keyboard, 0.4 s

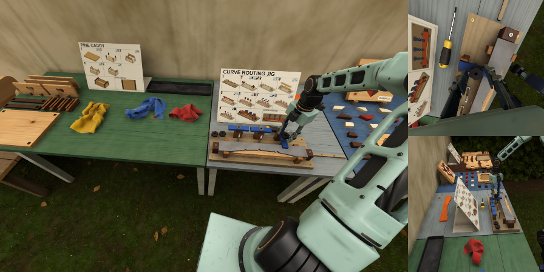R 398 614 476, 0 100 0, 45 0 -89, 46. Base. Camera 1529, 0 79 61, 100 0 0

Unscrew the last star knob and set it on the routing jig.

> e51
